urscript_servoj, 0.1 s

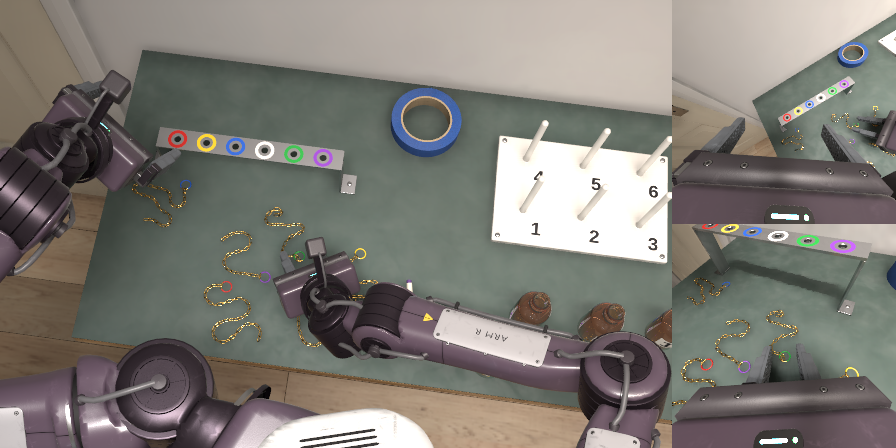R joints 75 -6 -110 96 -27 -45 -68, 361 268 20, 42 60 -67, 81 -58 -1, 34. L joints 84 133 -49 139 -73 14 -87, 321 472 308, 62 14 -77, -13 -95 -28, 110. Torso joints 659. Camera 52 23 1241, 29 17 -94, 53 -85 1
servoj([1.3078, -0.0989, -1.9181, 1.6686, -0.4705, -0.7865, -1.1917]) # right
rq_move(176) # right
servoj([1.4709, 2.3177, -0.8558, 2.4179, -1.2806, 0.2489, -1.5184]) # left
rq_move(0) # left
set_torso([0.659])

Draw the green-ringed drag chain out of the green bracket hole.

servoj([1.3165, -0.0830, -1.8815, 1.7047, -0.5209, -0.7991, -1.1701]) # right
